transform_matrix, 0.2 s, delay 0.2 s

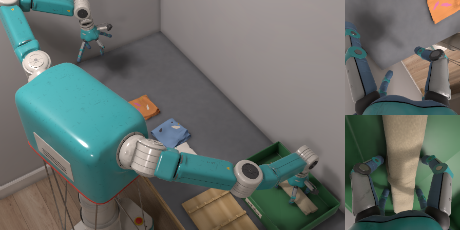R 497 -601 19, 1 2 -100, -49 87 1, 100, tips 0 -57 123, 57 0 123, 0 57 123, -57 0 123. L 386 389 212, 8 -13 -99, 4 -99 13, 69, tips 0 41 123, 97 0 108, 0 -42 123, -96 0 109. Base. Camera -490 -829 1484, 49 43 -76, 67 -74 2
right matrix: -0.871 -0.492 0.010 0.497 -0.492 0.871 0.019 -0.601 -0.018 0.011 -1.000 0.019; gripper: 0.100; thumb: 0.000 -0.057 0.123; index: 0.057 0.000 0.123; middle: 0.000 0.057 0.123; ring: -0.057 0.000 0.123
left matrix: 0.996 0.042 0.077 0.386 0.052 -0.991 -0.126 0.389 0.071 0.130 -0.989 0.212; gripper: 0.069; thumb: 0.000 0.041 0.123; index: 0.097 0.000 0.108; middle: 0.000 -0.042 0.123; ring: -0.096 0.000 0.109
base: 0.000 0.000 0.000

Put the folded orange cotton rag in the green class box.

right matrix: -0.871 -0.491 0.010 0.498 -0.491 0.871 0.019 -0.601 -0.018 0.011 -1.000 0.031
left gripper: 0.070; thumb: 0.000 0.042 0.123; ring: -0.097 0.000 0.108
